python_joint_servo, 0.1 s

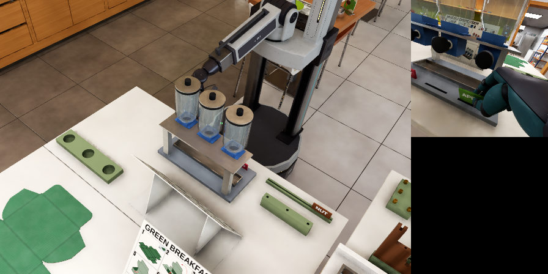R joints 8 72 57 56 -37 -40, 696 38 845, 17 46 -87, 98 4 22, 0, tips 15 39 121, 23 55 121, 6 53 122, -8 29 64, -17 31 57. Torso joints 654. Base. Camera 1637 780 2067, -55 -40 -73, -64 77 6
arm.servo_j([0.142, 1.257, 0.057, 0.973, -0.638, -0.703])
arm.gripper.move(0.000)
arm.move_thumb(0.015, 0.039, 0.121)
arm.move_index(0.023, 0.055, 0.121)
arm.move_middle(0.006, 0.053, 0.122)
arm.move_ring(-0.008, 0.029, 0.064)
arm.move_little(-0.017, 0.031, 0.057)
torso.move(0.654)
base.move(0.000, 0.000, 0.000)

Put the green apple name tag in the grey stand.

arm.servo_j([0.143, 1.249, 0.059, 1.023, -0.637, -0.779])
arm.move_thumb(0.016, 0.051, 0.116)
arm.move_index(0.023, 0.050, 0.120)
arm.move_middle(0.005, 0.045, 0.118)
arm.move_ring(-0.008, 0.029, 0.063)
arm.move_little(-0.016, 0.031, 0.057)
